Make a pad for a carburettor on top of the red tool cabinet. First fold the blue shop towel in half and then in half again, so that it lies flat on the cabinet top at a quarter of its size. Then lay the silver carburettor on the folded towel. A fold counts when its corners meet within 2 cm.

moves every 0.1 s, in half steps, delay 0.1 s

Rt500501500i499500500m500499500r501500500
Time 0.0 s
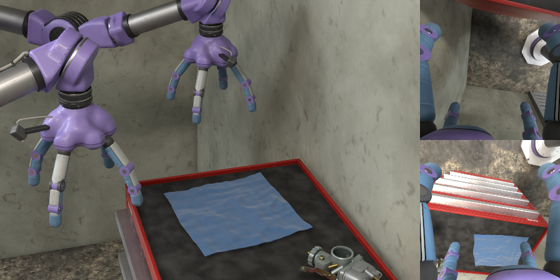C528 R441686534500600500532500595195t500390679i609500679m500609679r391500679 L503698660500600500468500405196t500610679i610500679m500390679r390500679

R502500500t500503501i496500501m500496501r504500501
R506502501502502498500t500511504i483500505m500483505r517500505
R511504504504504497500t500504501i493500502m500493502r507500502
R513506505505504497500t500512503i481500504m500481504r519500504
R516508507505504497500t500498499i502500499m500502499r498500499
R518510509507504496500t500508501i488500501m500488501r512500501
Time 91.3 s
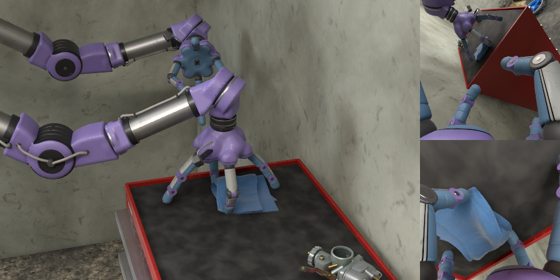C528 R509729597500600502476498597095t500441678i630500669m500555678r370500669 L496702690506528404400507496060t500540679i646500657m500460679r354500658

R499504506t500504500m500496500
hold
Ri503500499m500499500r497500498
Ri505500497r495500497
Ri507500496r492500495
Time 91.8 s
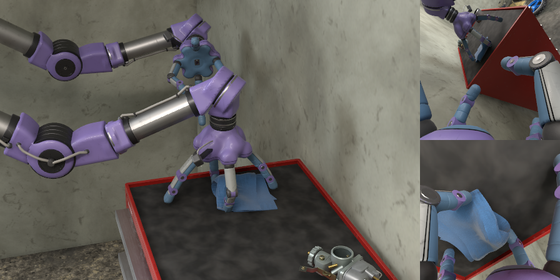C528 R509729598500600502476498597086t500445678i629500670m500551678r372500671 L496702690506528404400508496060t500540679i646500657m500460679r354500658

R498504502504500501500i506500496m500501500r493500496
R498500502509500502500t500499501i509500494m500504501r492500494
R498498502513500504500t500494501i510500492m500509501r490500492
R498496502517500505500t500493501i510500492m500509501r491500492
R498494500522500506500r490500491
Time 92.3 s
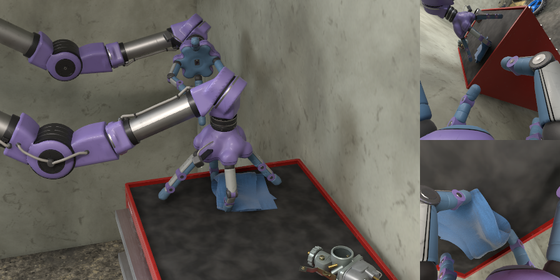C528 R509729598498600508476492597094t500443679i641500662m500556679r362500664 L496702690506528404400508496060t500540679i646500657m500460679r354500658

R501492496526500507500t500495500r495500496
R503492493528500509500r495500496
R502490491530500508500t500496501
R500490490532500508500r498500498
R500490490532500508500
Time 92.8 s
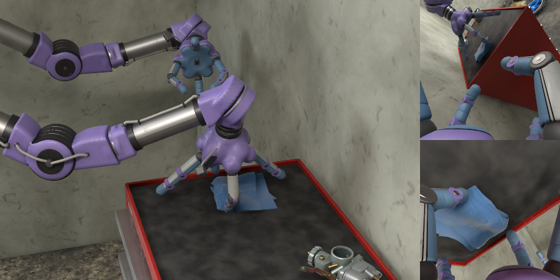C528 R509725598493595529477470593102t500439678i646500658m500561679r355500659 L496702690506528404400508496060t500540679i646500657m500460679r354500658

R500496492524500505500r498500498
R501500496513502504500
hold
R498504502
hold
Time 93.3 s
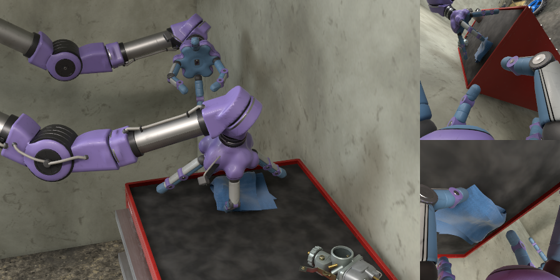C528 R510723597490591541479458588102t500439679i646500658m500561679r356500659 L496702690506528404400507496060t500540679i646500657m500460679r354500658

hold
R501506496504500501500t500499500m500499500r498500498
R502506491509500502500t500503500i499500501m500494499r500500499
R502506489509500502500t500504500i500500499m500495500r498500498
R500506492507500503500t500504501m500495500
